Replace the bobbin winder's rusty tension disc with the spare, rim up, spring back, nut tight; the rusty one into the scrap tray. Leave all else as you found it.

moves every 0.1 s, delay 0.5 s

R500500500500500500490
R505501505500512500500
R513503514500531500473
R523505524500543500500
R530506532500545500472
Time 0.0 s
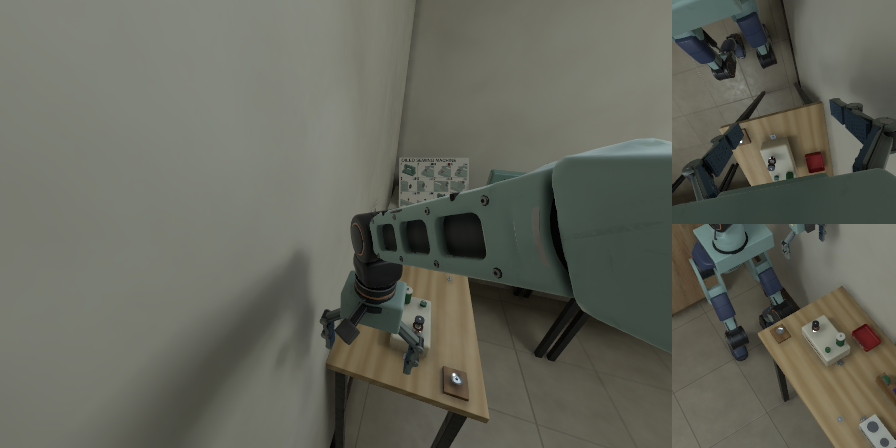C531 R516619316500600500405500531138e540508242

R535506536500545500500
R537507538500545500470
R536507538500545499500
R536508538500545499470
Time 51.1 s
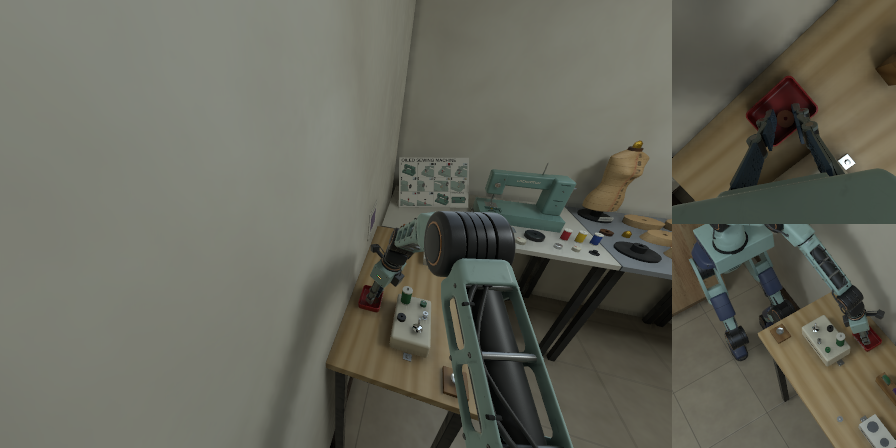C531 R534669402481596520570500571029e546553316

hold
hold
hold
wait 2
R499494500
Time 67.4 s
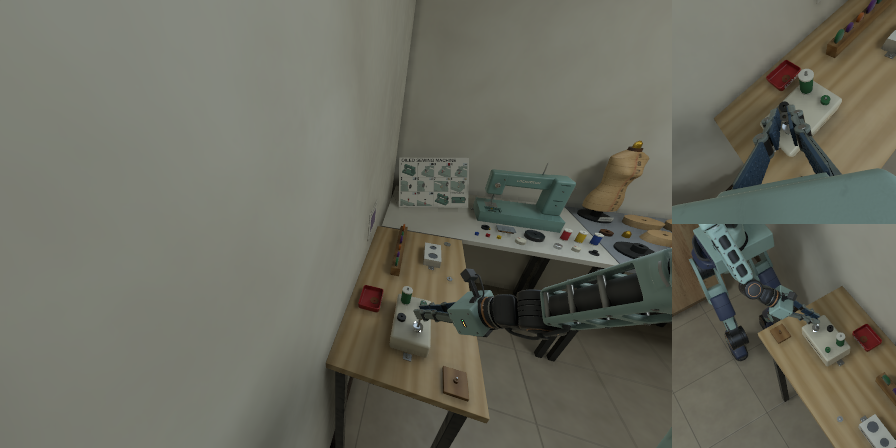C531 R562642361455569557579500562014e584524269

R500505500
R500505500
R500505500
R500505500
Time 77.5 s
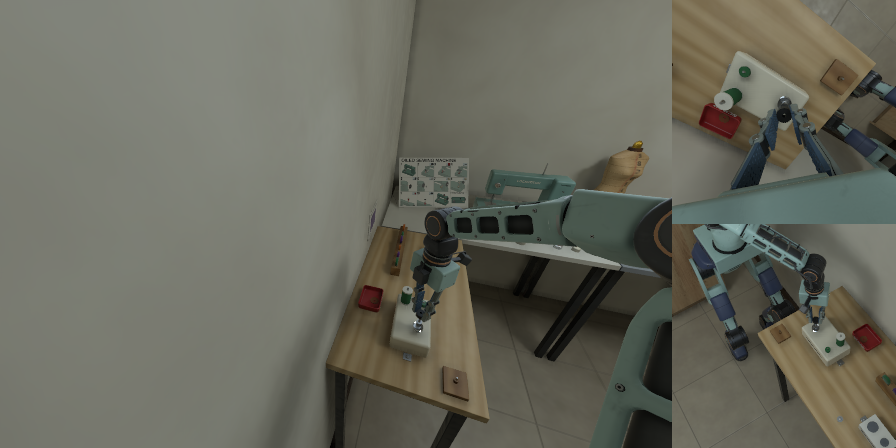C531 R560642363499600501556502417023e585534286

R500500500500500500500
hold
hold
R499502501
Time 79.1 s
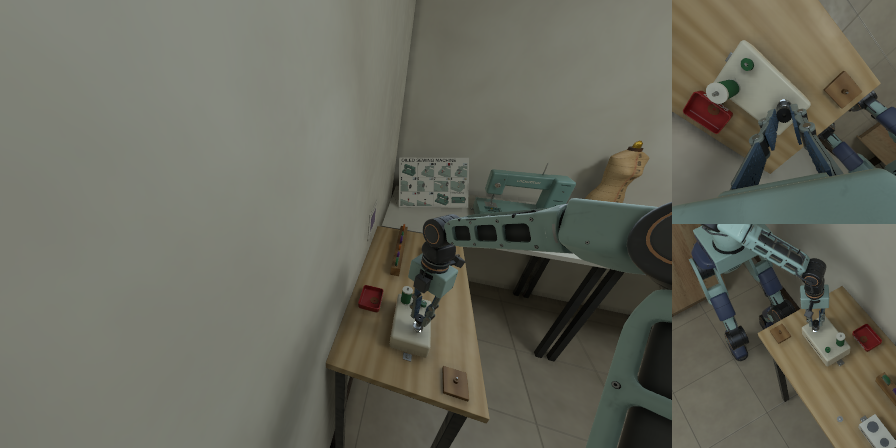C531 R560647363500600501564501423023e586537288

R499502500500556501500
R499501500500556500500
R499501501500556500500
R499501501500555500500
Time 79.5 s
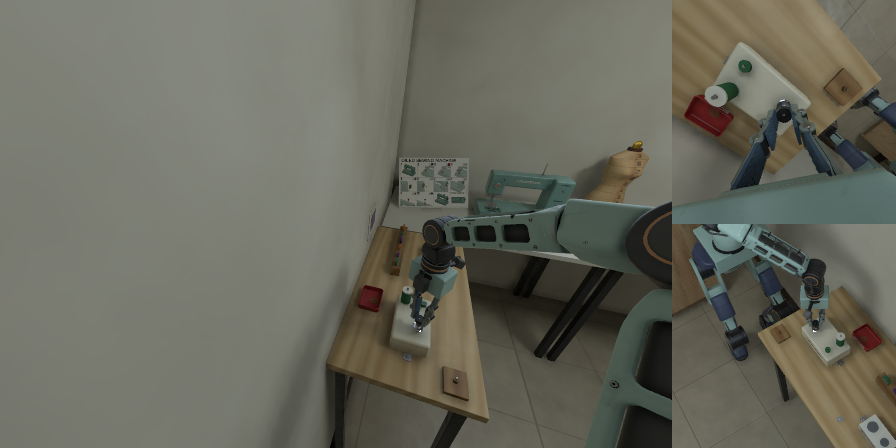C531 R560647363500600501553501415023e586537288

R499501501500556500500
R499501501500556501500
R499501501500556501500
R499501501500556500500e486496502
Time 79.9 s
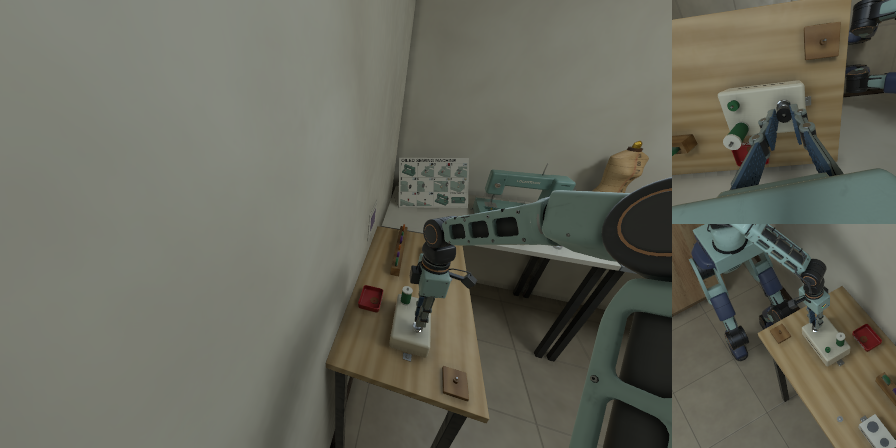C531 R560647363500600501473501404023e578532288

R499501502500555500500
R499501502500556501500
R499501502501556500500
R499501502501556500500
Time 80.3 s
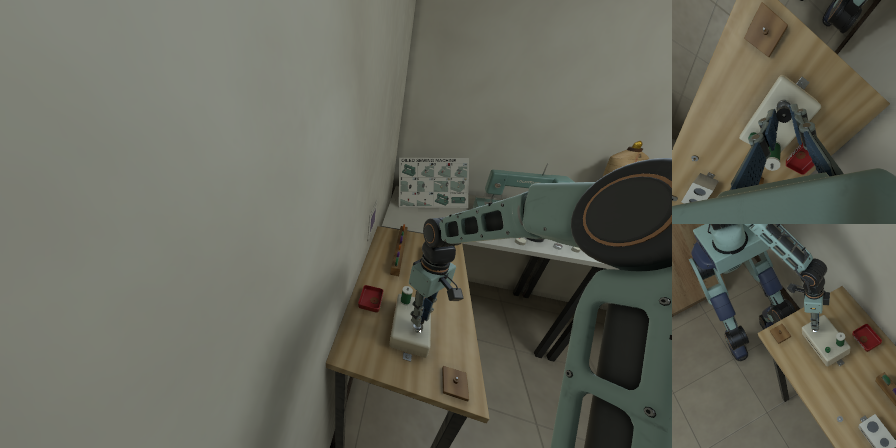C531 R560647363500600501411500455023e570529289

R499501502500555500500
R500501502500556501500
R500501502501555500500
R500501502501555500500
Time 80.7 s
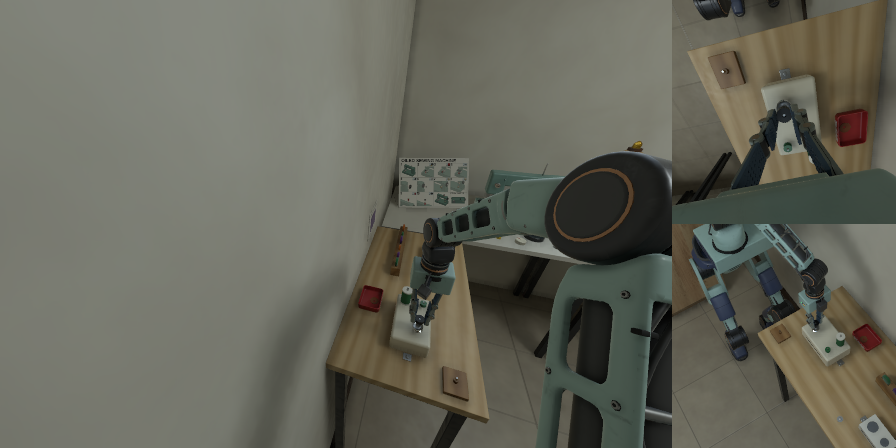C531 R560647363499600501407499537023e563527290

R500501502500555500500
R500501502500555500500e488501503
R500501502501556500500
R500501502501556500500
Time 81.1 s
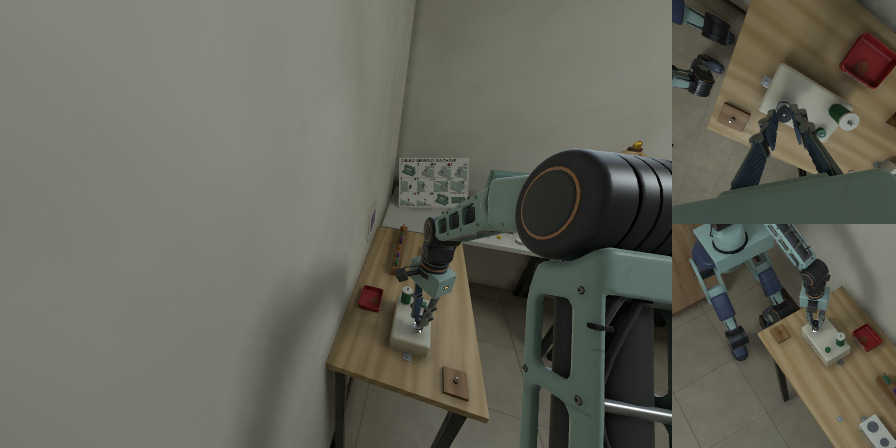C531 R560647363499600501465499594023e556526291

R500502502500552500511
R500501502500533500500
R500501501
hold
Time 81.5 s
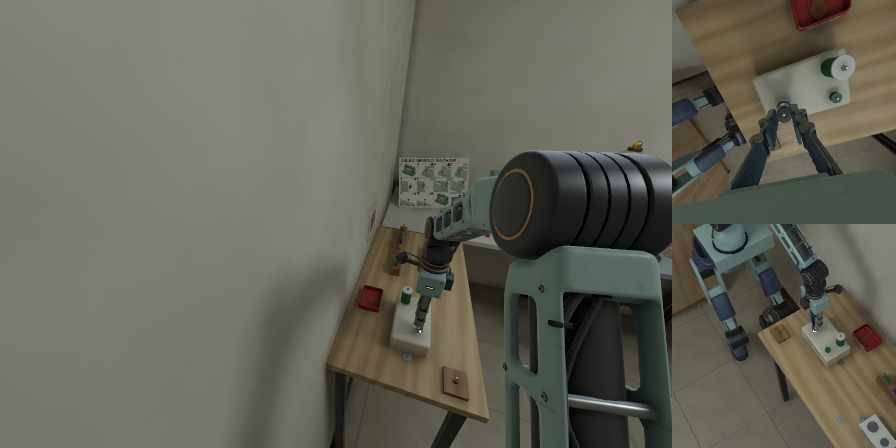C531 R560647363500600501546500589023e550526292

R501500499500496500500
R500500500500477500500
R500500500500456500500
R500500500500447500500
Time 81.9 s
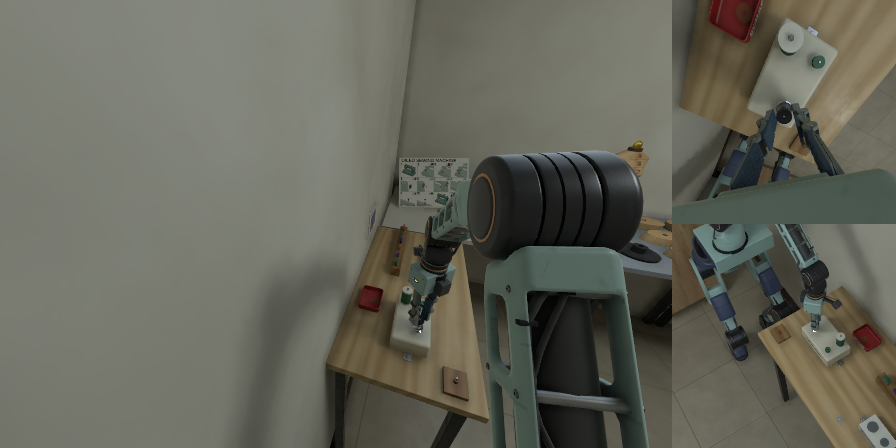C531 R560648363499600501592500539034e545527293

R500499500501445500500
R500499500501445500500
R500500499500445499500e517501497
R500501500500445499500
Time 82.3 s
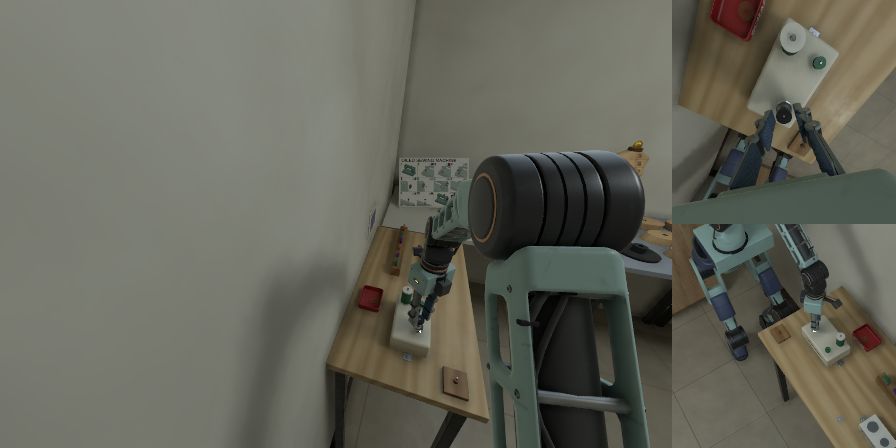C531 R560648363500600501586500551035e546527293

R500500500500445500500
R500500500500445500500
R500500500500445500500
R500500500500445500500
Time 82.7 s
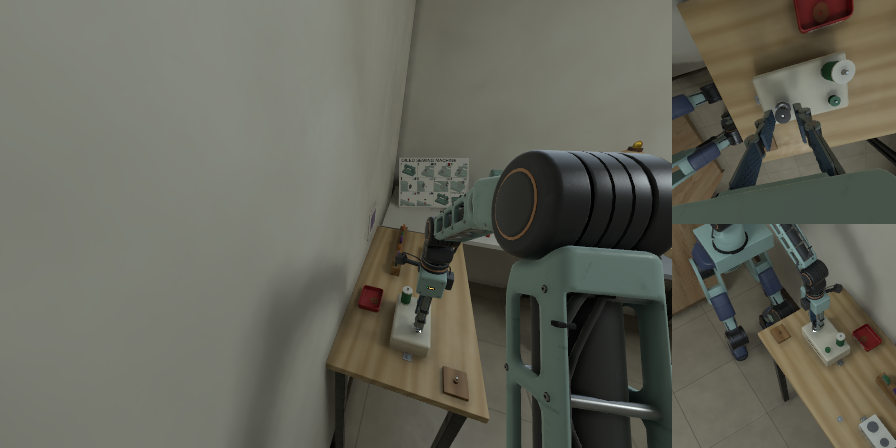C531 R560647363499600502522499598035e551526292

R500499500500445500500
R500500500500445499500
R500500500500445499500
R500500500500446500500e519505499
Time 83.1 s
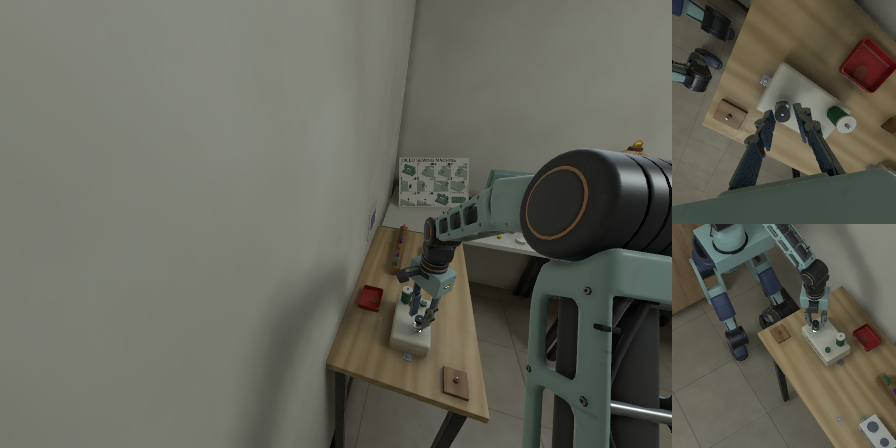C531 R560647363500600502442499581035e558526291

R500500500500445500500
R501500500500445500500
R500500500500445499500
R500500500500445499500
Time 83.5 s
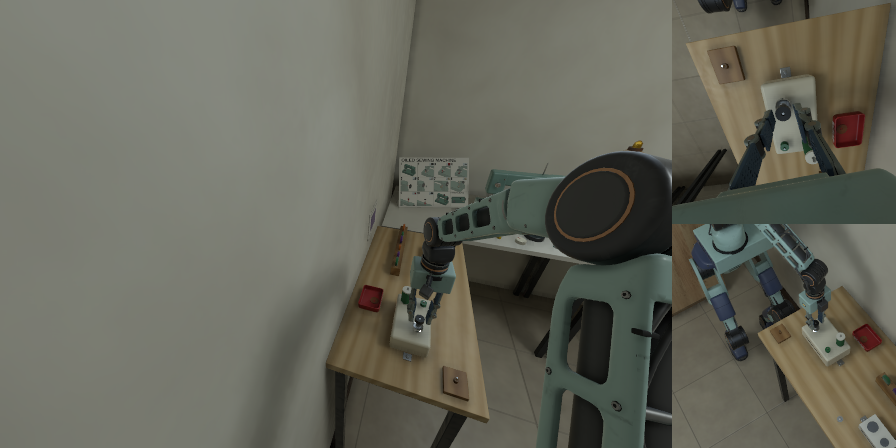C531 R560647363500600502401500511035e565527290

R499501499500445500500e520509499
R500500500500445500500
R501500499500446499500
R500500500500446499500
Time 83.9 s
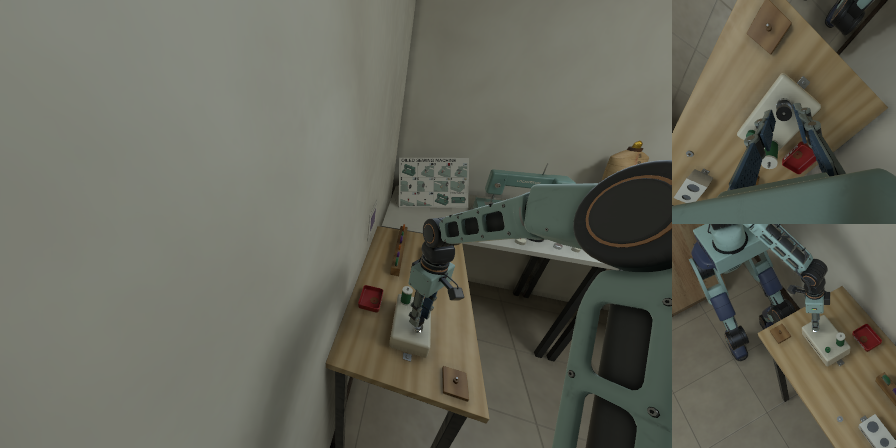C531 R560647363499600501425500434035e573530289

R500500500500445500500
R500500501500445500500e521515499
R500500500500449500500
R500500500500468500500
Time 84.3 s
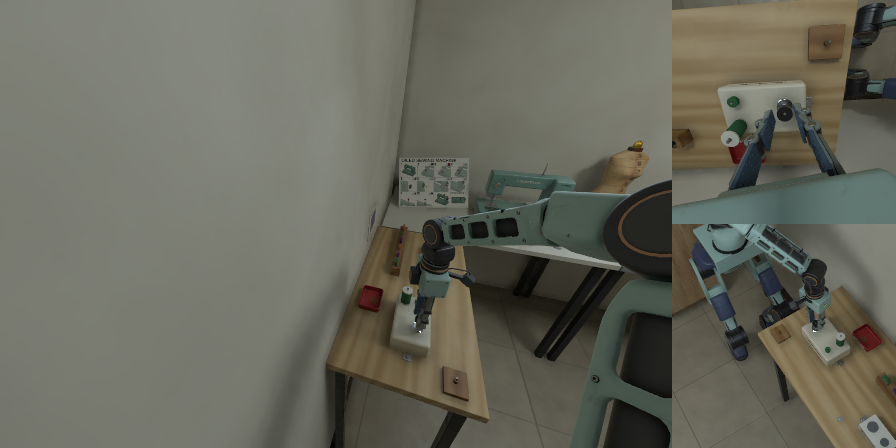C531 R560647363499600501499501400035e580533288

R500500500500489500500
hold
hold
R500500500500501500483
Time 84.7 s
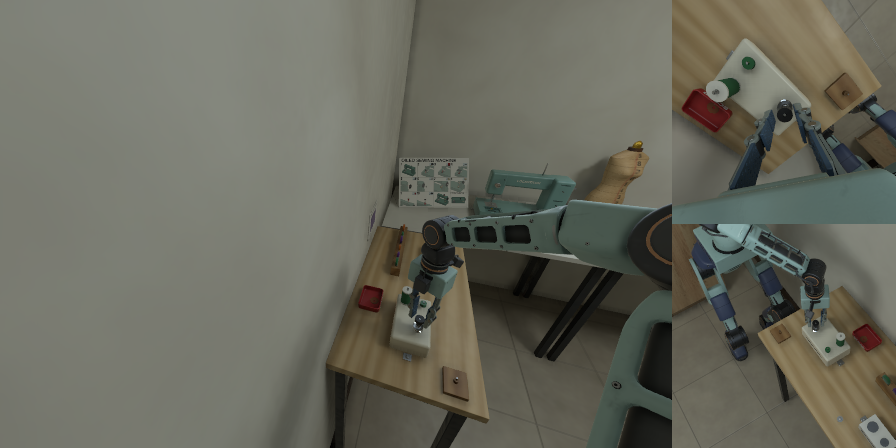C531 R560647363500600501573501432035e588538288

hold
hold
hold
hold
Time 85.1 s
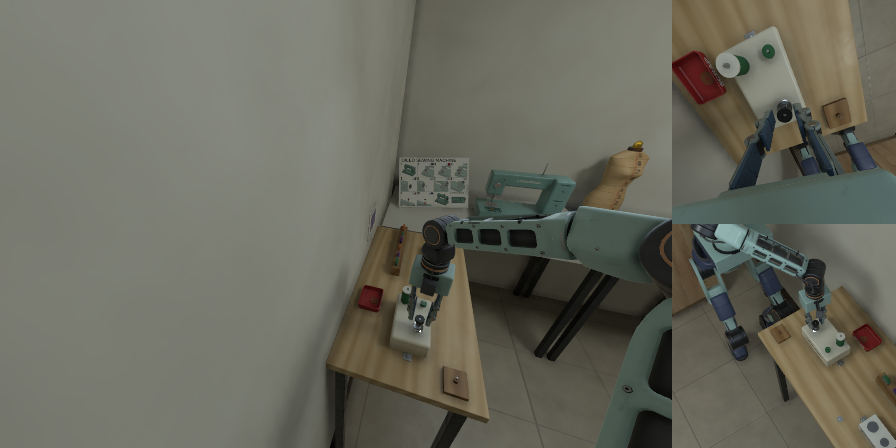C531 R560647363499600501590501456035e591540288

hold
R499500500500504500500
R499500500500523500500
R499500500500543500500
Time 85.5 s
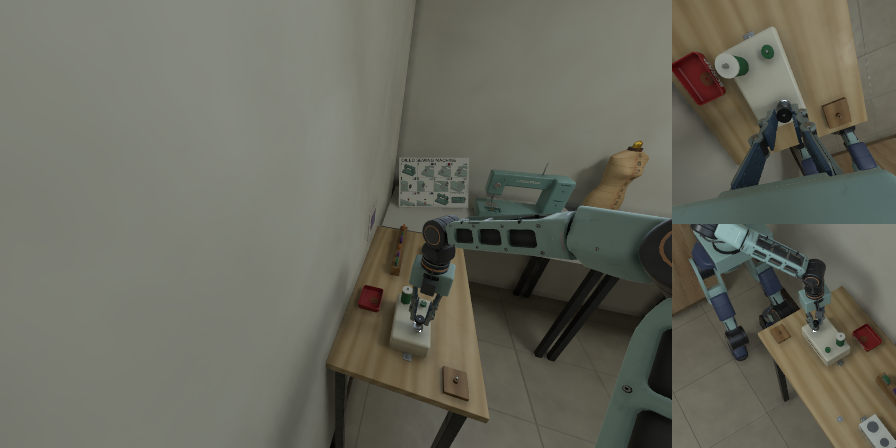C531 R560647363500600501590501455025e591540288

R499500500500554500500
R499500500500555501500
R499500501500555501500
R498500501500555500500
R498500501500556500500e484492502
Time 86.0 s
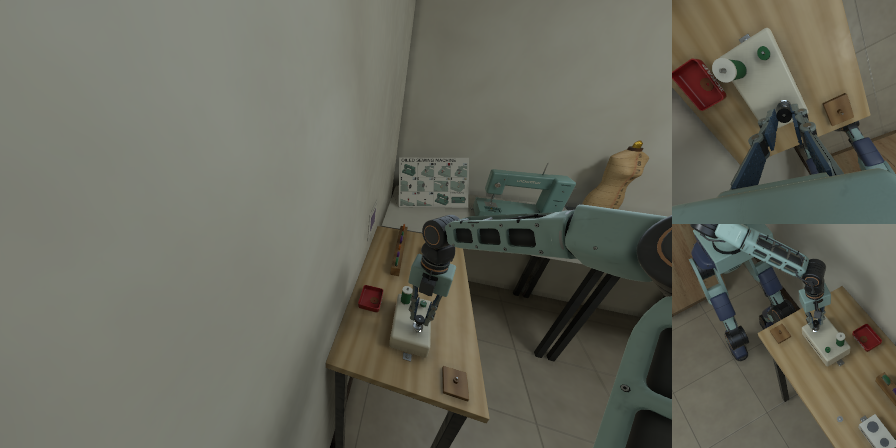C531 R560647363500600501582501443025e589539288

R498500502500555501500
R498500502501556501500
R498500502501555500500
R499500502500555500500
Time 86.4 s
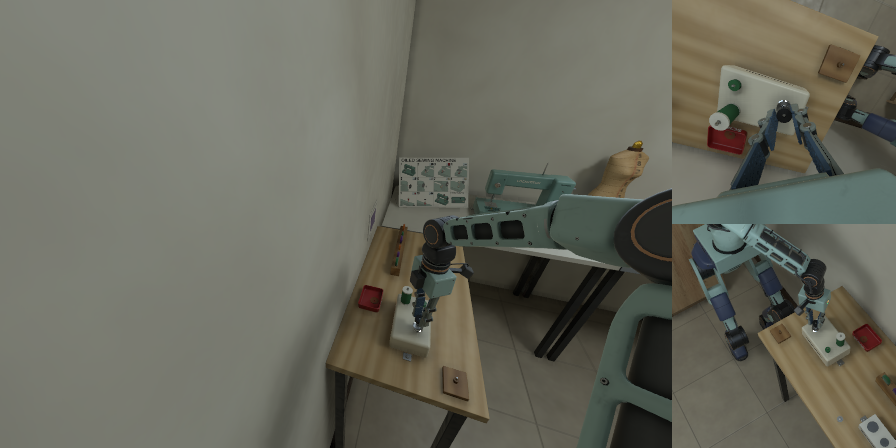C531 R560647363499600501515501401025e581534288

R499500503500555500500
R499500503501556500500
R499501503501557500500
R499501503501556500500
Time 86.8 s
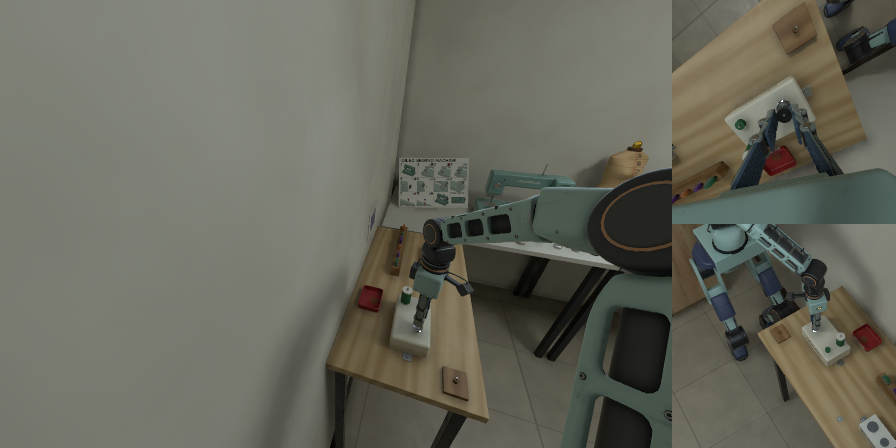C531 R560647363500600501436500423025e574531289

R500501503501555500500
R500501503501556500500e487498501
R500501503501556500500
R500501503501555500500
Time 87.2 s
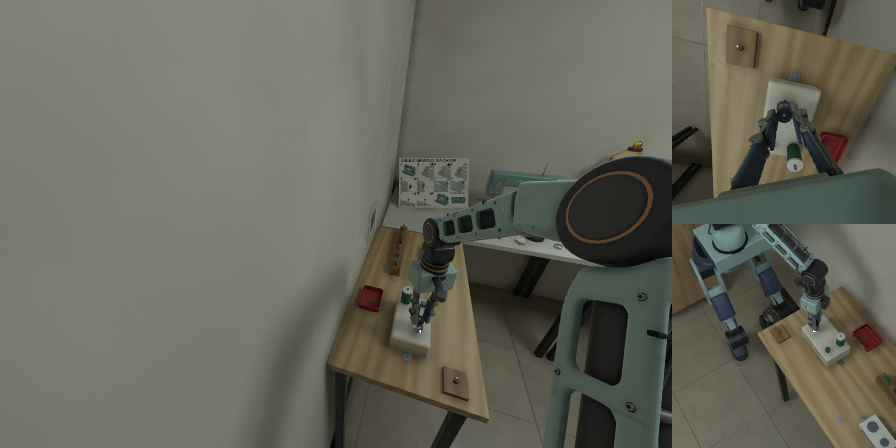C531 R560647363500600500400500496025e566528290

R500501503501555500500
R501501502501556500500
R501501502501556500500
R501501502500555500500
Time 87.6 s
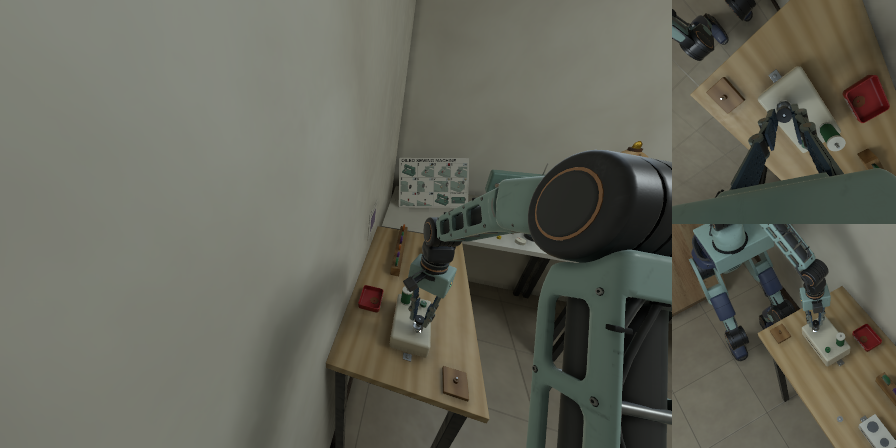C531 R560647363500600500430499572025e560527291

R501501502500555500500
R500501502500556499500
R500501501500552499510e488501502
R500501501501532500500
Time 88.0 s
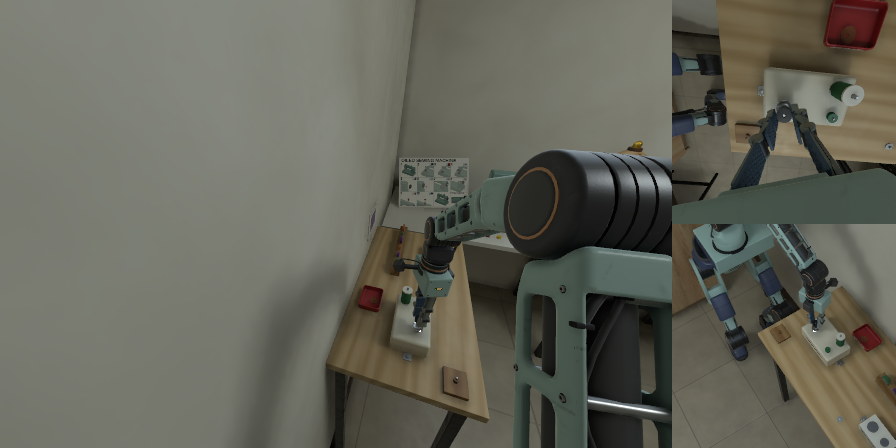C531 R560647363499600501507499600025e553526292

R501501500501511500500
hold
R500500500500496500500
R500500500500476500500
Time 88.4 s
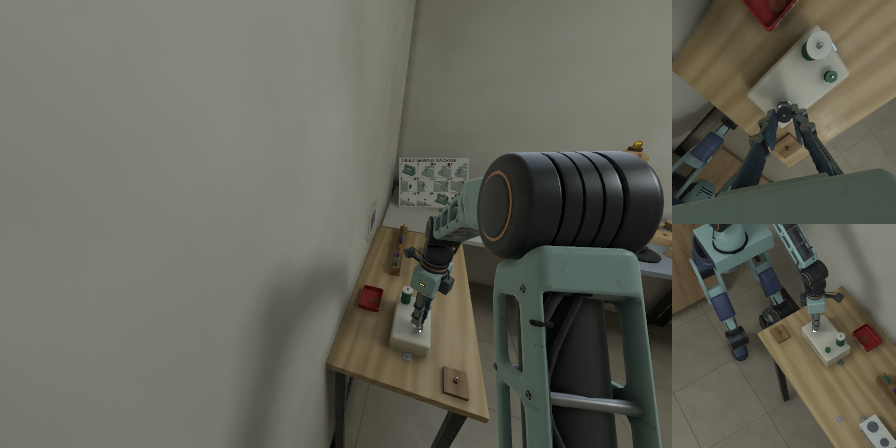C531 R560647363499600501578500562025e546527293

R500500500500456499500
R501500500500447499500
R500500500500445500500
R500500500500444500500
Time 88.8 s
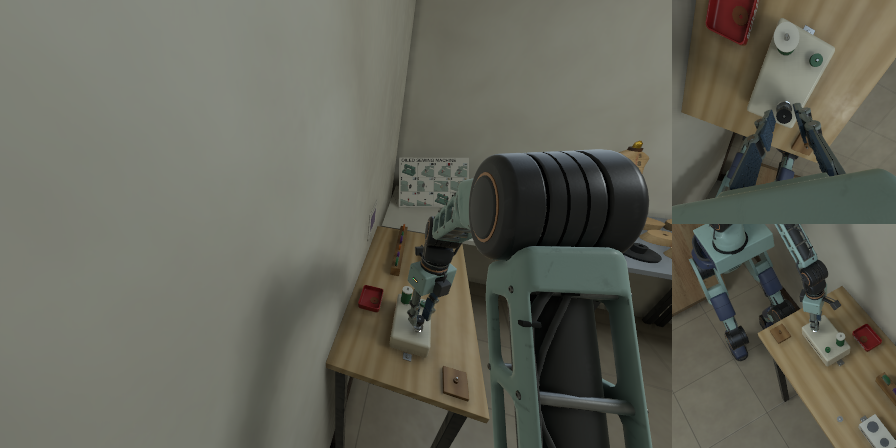C531 R560648363499600502593500537035e545526293

R500500500500444500500
R500500500500445499500
R501500500500445499500
R500500499500445500500
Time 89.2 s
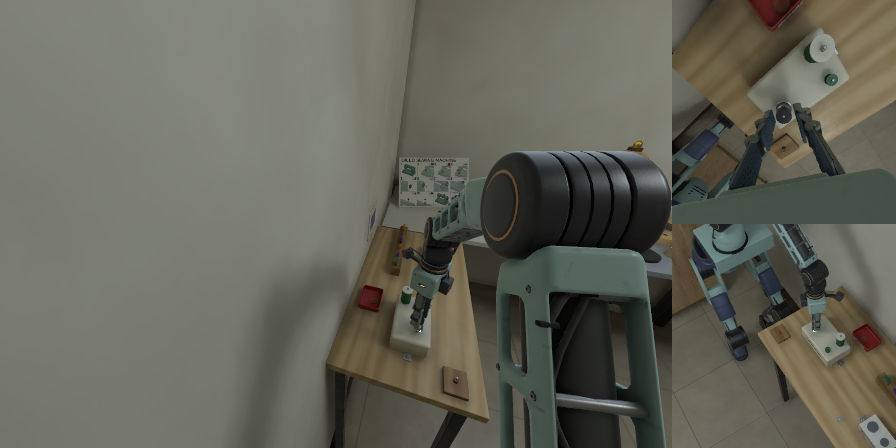C531 R560648363500600501560499580035e549526292

R500500500500445500500e519502498
R500500500500445500500
R500500500500445500500
R500500500500446499500
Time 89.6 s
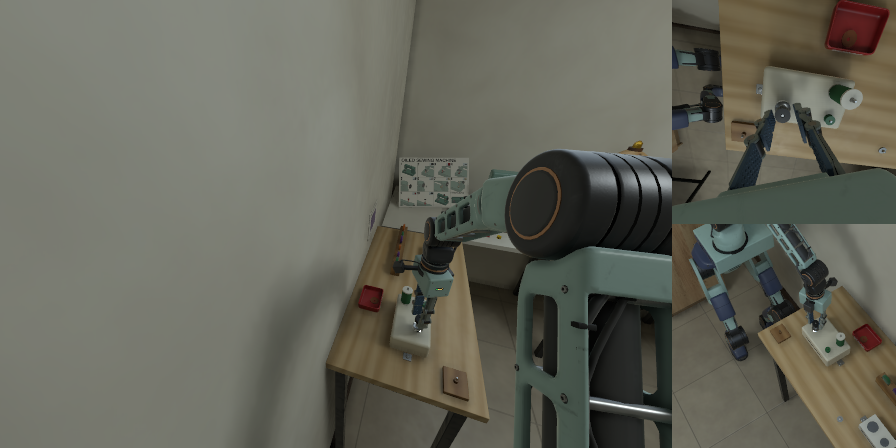C531 R560648363500600501480498598035e555526291

R500500500500446499500
R500500500500445500500
R500500500500445500500
R500500499500445500500
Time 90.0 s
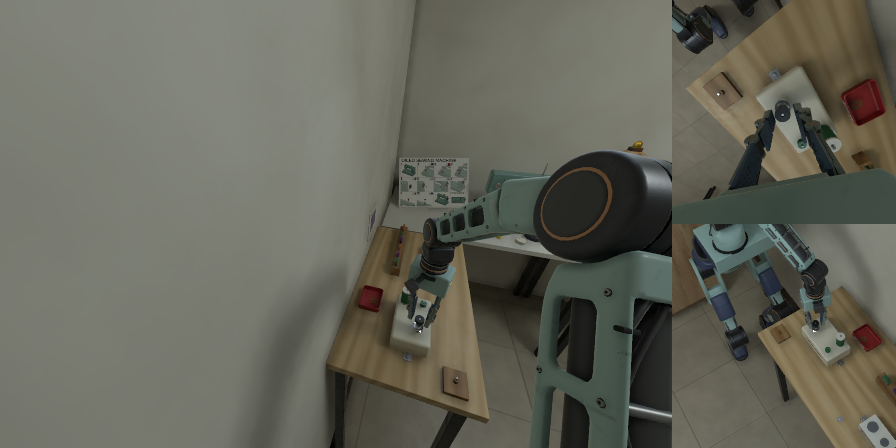C531 R560648363500600502414499550035e562527290

R500500500500446500500e520508498
R500500500500444499500
R500500500500445499500
R500500500500445500500
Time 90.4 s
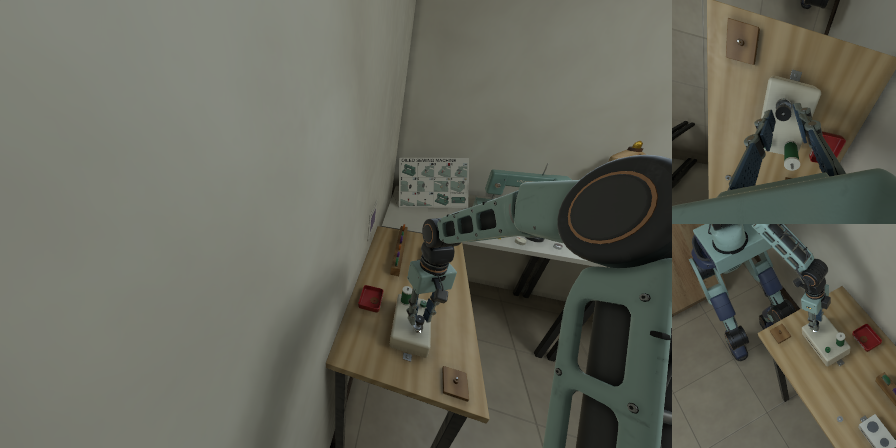C531 R560648363500600502404500470035e568529289

R501500500500445500500
R500500500500445500500
R499500499500446499500e520513500
R500501500500445499500
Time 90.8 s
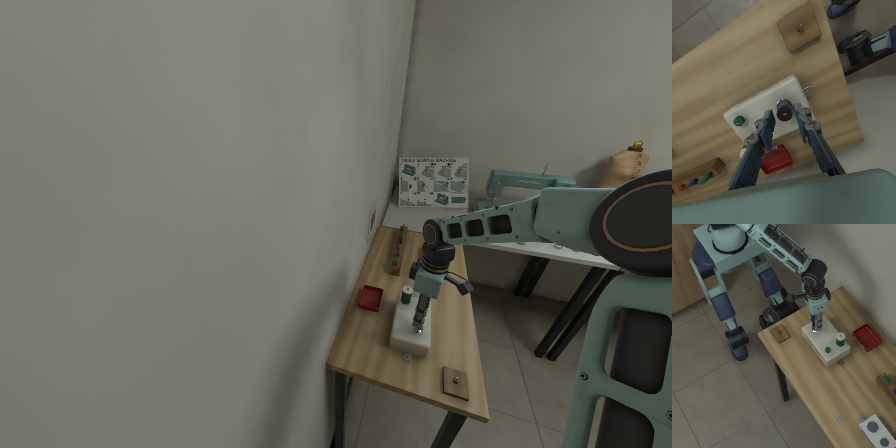C531 R560647363500600501458501409035e576531289

R501501500500449500500
R500500500500468500500
R500500500500489500500
R499500500
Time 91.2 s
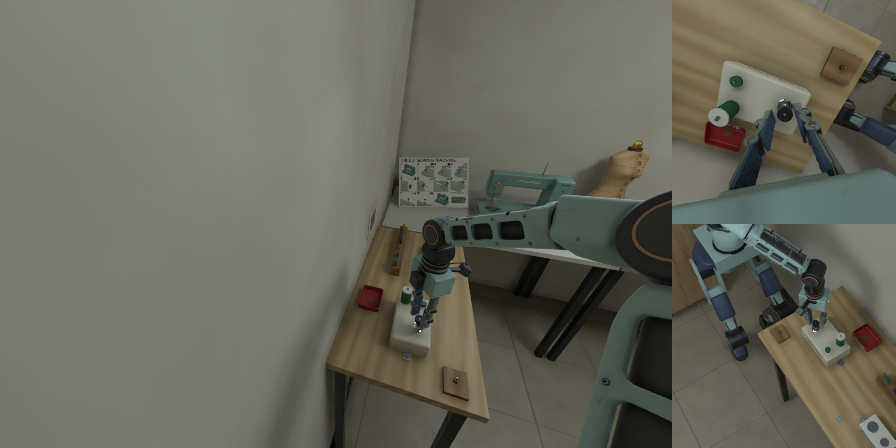C531 R560647363499600501540501408035e584535288

hold
R500500500500500500483
hold
hold
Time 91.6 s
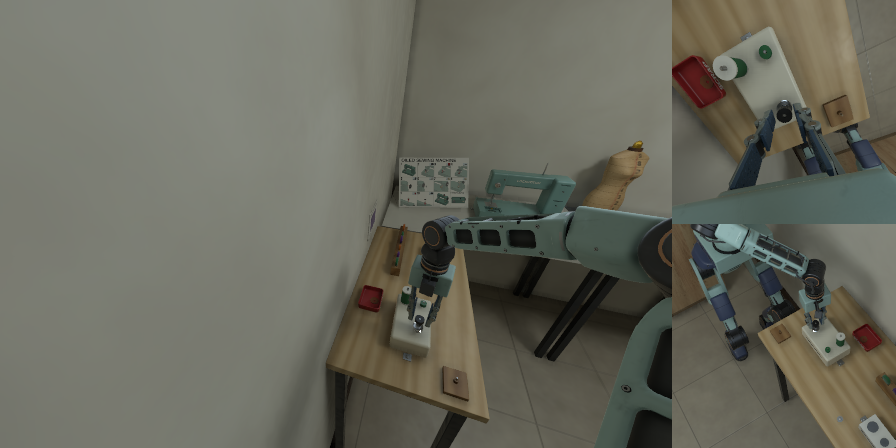C531 R560647363500600501589501454035e591540288

hold
R499500500500504500500
R499500500500524500500
R499500500500544501490
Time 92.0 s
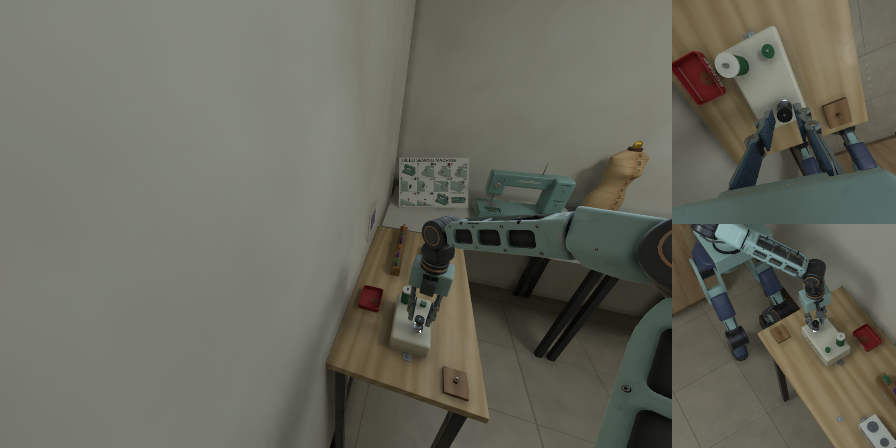C531 R560647363500600501590501456032e591541288

R499500500500553501500
R499500500500556500500
R499500501500555500500
R498500501500555500500
